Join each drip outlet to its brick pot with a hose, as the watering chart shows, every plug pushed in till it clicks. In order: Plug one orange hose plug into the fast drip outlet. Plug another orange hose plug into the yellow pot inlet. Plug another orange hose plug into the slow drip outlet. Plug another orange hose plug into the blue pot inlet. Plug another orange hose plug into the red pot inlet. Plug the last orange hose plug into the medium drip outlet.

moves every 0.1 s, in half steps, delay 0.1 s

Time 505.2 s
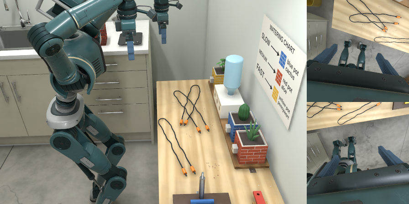C534 R474612499500600500510500400110e414582462 L503632582500600500511500401110e455591639

hold
B500499500
B501496499
B502492499
B504488498
B505484498
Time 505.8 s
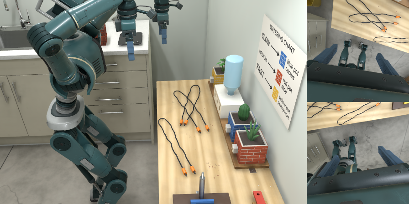C534 R474612498500600500510500400110e414582460 L504632581500600500510500401110e456591638

B506481497
B507478496
B508474496
B508472496
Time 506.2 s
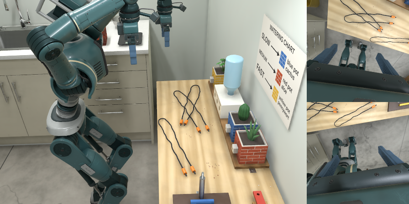C534 R477612489500600500509500400110e417582453 L507632572500600500510500400110e460591629

B509469495
B509467494
B510465495
B511463495
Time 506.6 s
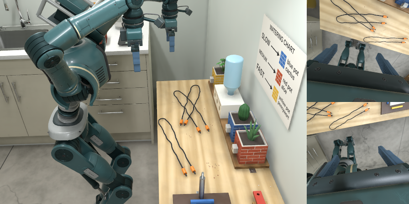C534 R482612473500600500507500400110e421582436 L513632555500600500508500400110e468591612

B511462494
B511462493
B511462494
B511462494
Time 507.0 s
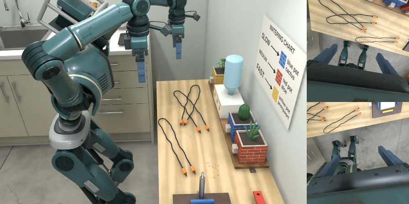C534 R486612455500600500505500400110e425582419 L519632537500600500506500400110e475591594

B511462494
B511463494
B511465495
B510467495
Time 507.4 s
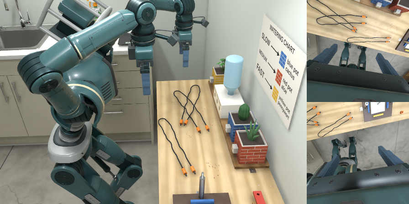C534 R490612440500600500504500400110e428582406 L525632521500600500504500400110e480591581

B509468495
B509470495
B508473496
B507477496
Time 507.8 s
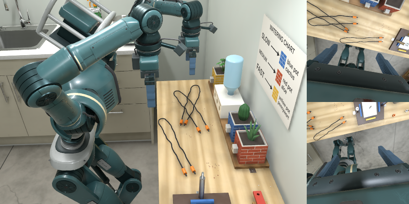C534 R494612423500600500502500400110e432582390 L530632504500600500503500400110e487591563

B506480497
B505483497
B504486498
B503491498
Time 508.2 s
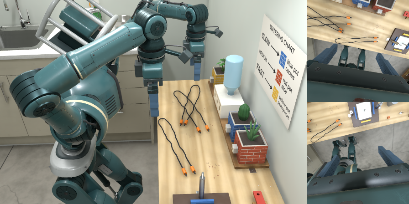C534 R496612415500600500501500400110e433582383 L532632495500600500502500400110e490591556

B502495499
hold
hold
hold
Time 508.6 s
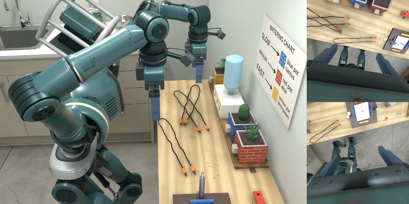C534 R497612412500600500501500400110e434582381 L533632492500600500502500400110e491591553

hold
hold
E512503
E538509
E572516
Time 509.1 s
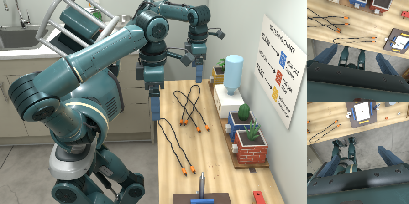C534 R497612412500600500501500400110e434582381 L533632492500600500502500400110e491591553

E601522
E615526
E611525
E589520
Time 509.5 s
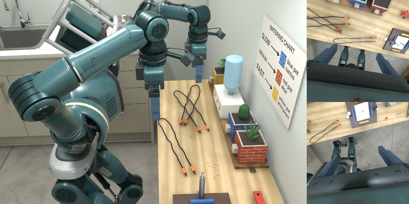C534 R497612412500600500501500400110e434582381 L533632492500600500502500400110e491591553

E555512
hold
hold
hold
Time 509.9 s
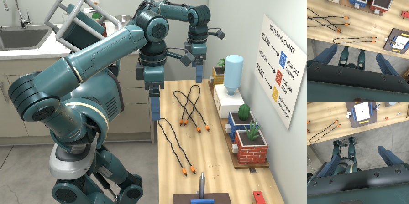C534 R497612412500600500501500400110e434582381 L533632492500600500502500400110e491591553

hold
hold
hold
L502512508494512506460
L504528518489528512460
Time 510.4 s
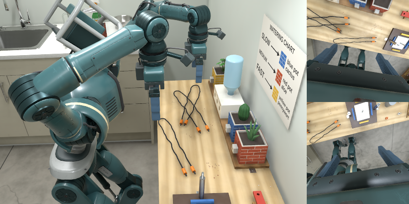C534 R497612412500600500501500400110e434582381 L533633493499600499498499400104e492592555

L504544530484542516460
L502552538480552519460
L495560545476562519460e521558560
L488566550473568515460e514562565
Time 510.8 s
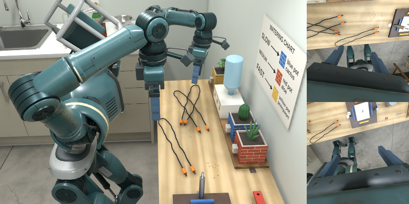C534 R497612412500600500501500400110e434582381 L534642499485598489468485406072e496600562

L483572555472570509460e507566568
L480574555472570505467e501568567
L480578555474570497500e494564563
L481584554474570490500e485562563
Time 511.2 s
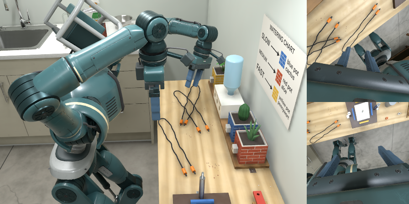C534 R497612412500600500501500400110e434581381 L530660513471594481424465445032e497618581

L485590551477568485500
L490594547479566479500
L493602544481566473500
L498604540483562470500e473552544
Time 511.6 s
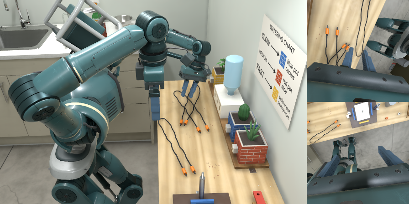C534 R497612412500600500501500400110e434582381 L528681523475594479404473495026e492632593

L503600536487558470500e471542539
L503590531492552470500e473534531
L504576525494542474500
L504556518496532479500
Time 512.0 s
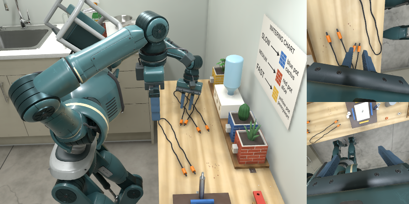C534 R497612412500600500501500400110e434582381 L528699530486597479405493531026e488638598

L504530509500518488500
L501510503
hold
hold
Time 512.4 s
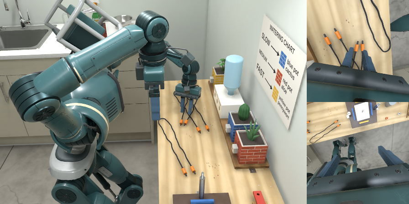C534 R497612412500600500501500400110e434582381 L529705531490597480409500541026e486642600

L505514503498498499495
L510530503
L507542504500500500500
L505546503
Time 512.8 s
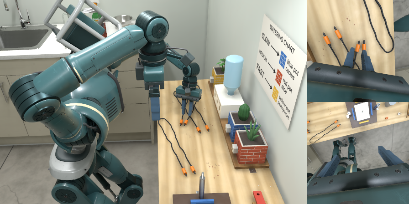C534 R497612412500600500501500400110e434582381 L530709532491597479409500541021e486643600

L502546501
L500540500
L500530500
L500522500500500500479
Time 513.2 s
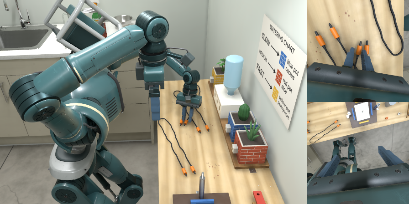C534 R497612412500600500501500400110e434582381 L530718532491597479409500541021e487647599

L497516501
hold
hold
L500502500
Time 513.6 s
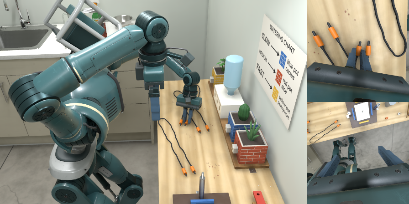C534 R497612412500600500501500400110e434582381 L530720532491597479409500541013e487648599

L500488500500498500500
L502472501500492500500
L506464501500478500500e493476508
L509468500500464500500
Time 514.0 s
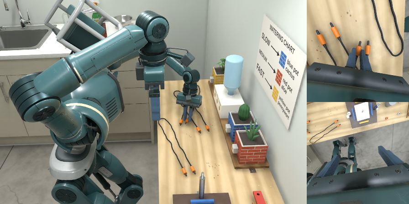C534 R497612412500600500501500400110e434582381 L531715532493597478406500533013e486646600

L515470502500450500500
L519470504499440502500
L524472507499434502500
L527478506500432500500
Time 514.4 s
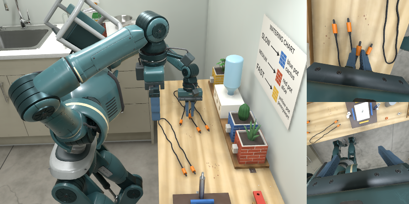C534 R497612412500600500501500400110e434582381 L534710533500597477400500498013e485644601

L531484506500432500500e501486498
L534486510500434500500
L535490511500434500500
L535496511500432500500
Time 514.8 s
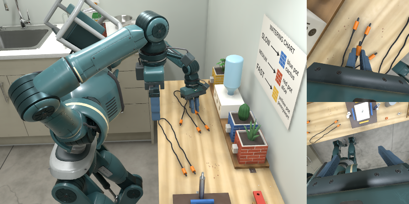C534 R497612412500600500501500400110e434582381 L542706535513597481417500444013e485641601

L537500512500432500500
L537502512500432500500e515490485
L535504511499432502500
L535506511499432502500
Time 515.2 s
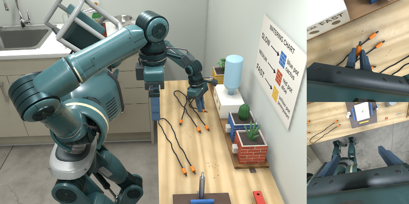C534 R497612412500600500501500400110e434582381 L550706537520597489455500411013e488640598

L532508509502438501500
L528508507500444500500
L522508506500456500500
L518506505500468500500
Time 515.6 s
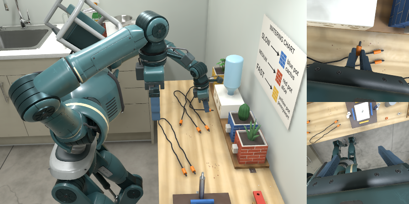C534 R497612412500600500501500400110e434582381 L555708539522597498491500400013e491641595

L511504501500484500500
hold
hold
hold
L508496511501500498500
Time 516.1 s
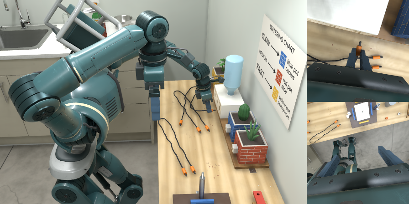C534 R497612412500600500501500400110e434582381 L557708539523597500502500400013e493641593

L515494522
L520496518
L519500506
L517500498
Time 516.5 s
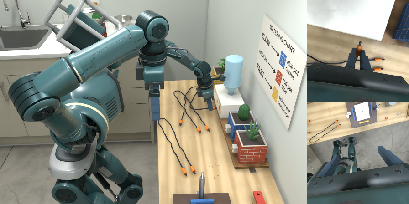C534 R497612412500600500501500400110e434582381 L560708542523597500502500400013e493641593

L517500498
L520500502
L522500501e510494487
L527500501499500497500
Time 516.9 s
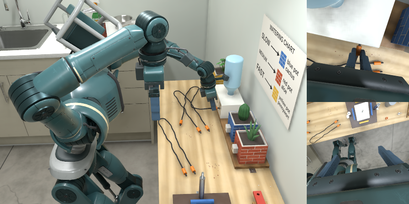C534 R496612412500600500501500400110e434582381 L564707542523597500502500400013e495641590

L530502501
L535502503
L537502503
L533502502
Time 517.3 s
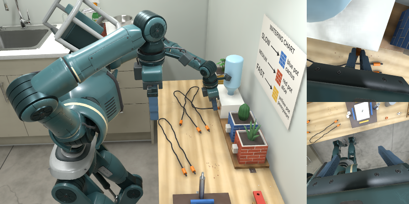C534 R496612412500600500501500400110e434582381 L565707542521598500501500400013e496641588

hold
L521500503
L511500501
L503500502
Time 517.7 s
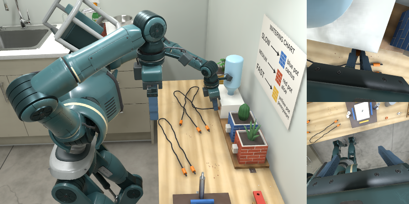C534 R496612412500600500501500400110e434582381 L566708542521598500502500400013e496641589

L497500501
L496500500
hold
hold
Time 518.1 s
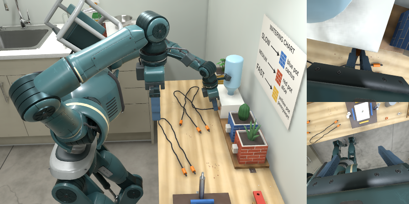C534 R497612412500600500501500400110e434582381 L566708542524597500502500400013e495641590

L500498500
hold
hold
hold
L500500500
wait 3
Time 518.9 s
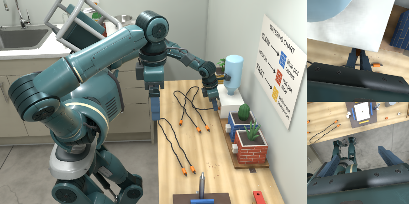C534 R497612412500600500501500400110e434582381 L566708542524597500502500400013e495642590

L500500500500500500514
hold
hold
hold
hold
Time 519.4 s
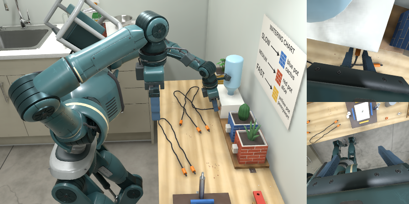C534 R497612412500600500501500400110e434582381 L566708542524597500502500400027e495642590

L493490501500502500500
L484474500500506500500
L479468500500518500500
L480476495500534500500
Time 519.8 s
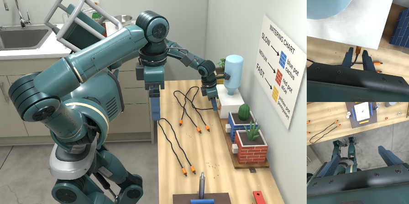C534 R497612412500600500501500400110e434582381 L564705542524597500500500400027e494640592

L473484494502548501500
L465486492502558501500
L456488489500562500500
L448494487500562500500e475494525
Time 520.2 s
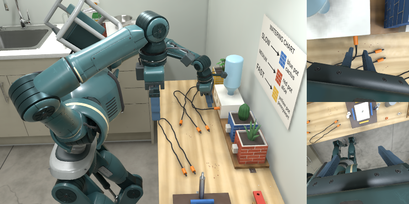C534 R497612412500600500501500400110e434582381 L557700541522597491461500408027e488640598

L440500485499564502500
L435504482499566502500
L432508482500564500500
L430512481502564501500
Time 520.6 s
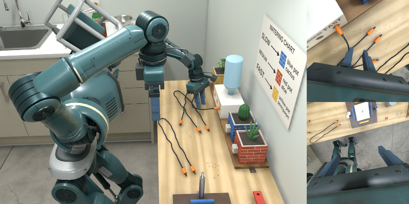C534 R497612412500600500501500400110e434582381 L543701537515597482422500437027e483640603

L430516481502564501500
L433520481500566500500
L443520487500562500500e493506505
L452520487500560500500e498502499
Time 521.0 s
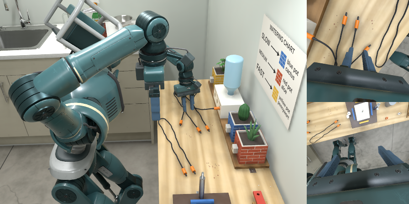C534 R497612412500600500501500400110e434582381 L529704533505597478402501480027e480642605

L466520490500556500500
L480516495500546500500
L491510500500530500500
hold
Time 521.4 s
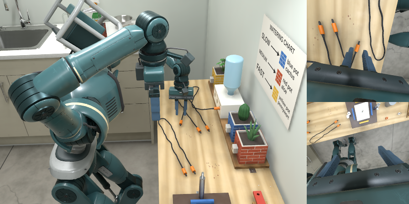C534 R497612412500600500501500400110e434582381 L522708532497597478402501518027e480643605

hold
L501502498
L503512499502500501500
L505524498
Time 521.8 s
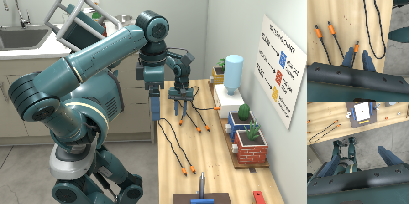C534 R497612412500600500501500400110e434582381 L522709532496597478402500520027e481644605

L504532497
L503536499500502500500
L500534500
L500528500
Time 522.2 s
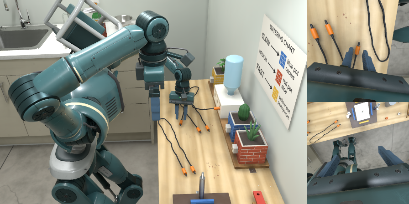C534 R497612412500600500501500400110e434582381 L523716531495598479402500521027e482647603

L500522500
L500518500500498500474
hold
L500502500500500500500
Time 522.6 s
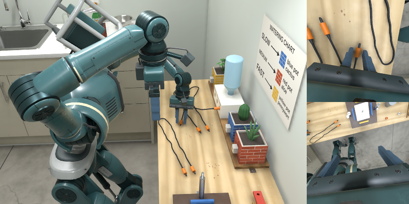C534 R497612412500600500501500400110e434582381 L523720531495598479402500521019e483649603

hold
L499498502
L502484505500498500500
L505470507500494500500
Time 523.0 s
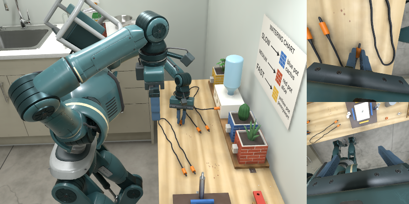C534 R497612412500600500501500400110e434582381 L523720531495598479402500521012e483649603

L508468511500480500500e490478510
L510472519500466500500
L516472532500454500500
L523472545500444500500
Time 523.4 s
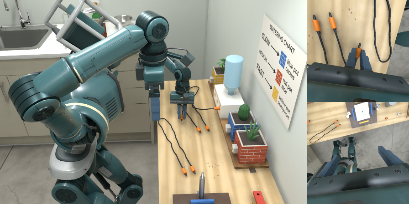C534 R497612412500600500501500400110e434582381 L525713535499598478400500502014e478645606

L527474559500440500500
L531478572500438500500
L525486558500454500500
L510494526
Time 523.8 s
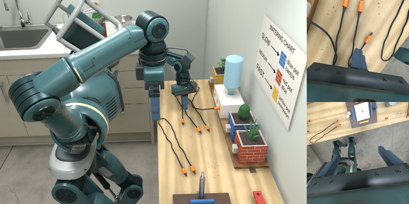C534 R497612412500600500501500400110e434582381 L530708547508597479407500463000e472643610

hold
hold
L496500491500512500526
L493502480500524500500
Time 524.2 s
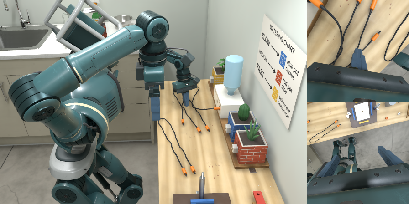C534 R497612412500600500501500400110e434582381 L531708550510597480410500455000e470643611

L486502460500532500500
L480504445500536500500
L480504441500536500500
L482504446500534500500
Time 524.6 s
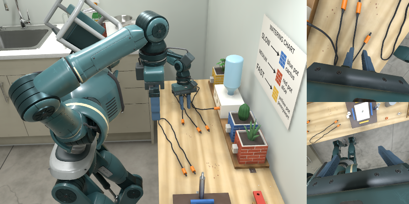C534 R497612412500600500501500400110e434582381 L528708541504598478402500479026e476644608

L486502460498532499500
L491500475498526499500
L495500488500516500500
hold
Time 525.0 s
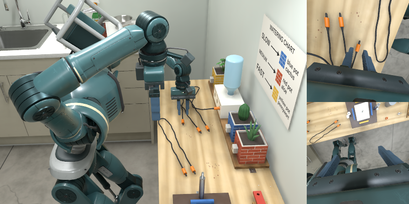C534 R497612412500600500501500400110e434582381 L526709533500597477400500501026e480645605

hold
L502518501
L502536501500500500500e504506497
L500544500
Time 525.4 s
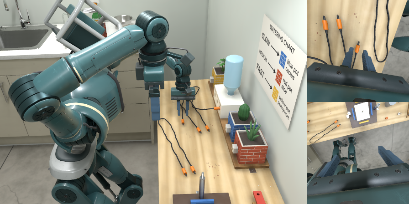C534 R497612412500600500501500400110e434582381 L525711533499597478400500502026e481646605

L500540500
L498536499
L500528500500500500474
hold
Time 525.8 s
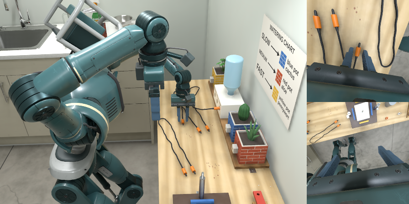C534 R497612412500600500501500400110e434582381 L525720533499597478400500502026e481649604

L499504502
L499502502
L499500502
L502484505500498500500
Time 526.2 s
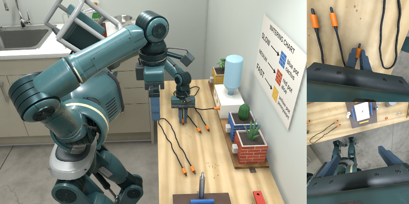C534 R497612412500600500501500400110e434582381 L526720533500597477400500502012e481649604

L504468509500494500500
L509464517500482500500
L513466526500466500500
L518468545500454500500
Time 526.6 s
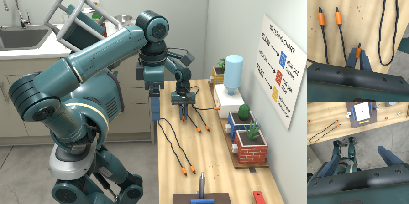C534 R497612412500600500501500400110e434582381 L527714536502597477400500492012e478646606

L527468563500446500500
L532472582500442500500e458486527
L537478594500444500500e459486523
L538486599500446500500
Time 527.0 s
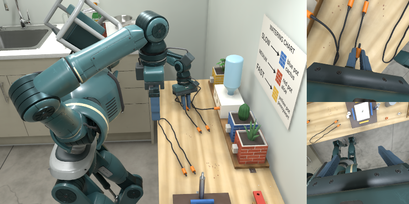C534 R497612412500600500501500400110e434582381 L533708551511597480412500453012e469643612

L537492601502450501500
L537494601502454501500
L537496601501454498500
L537500601501454498500
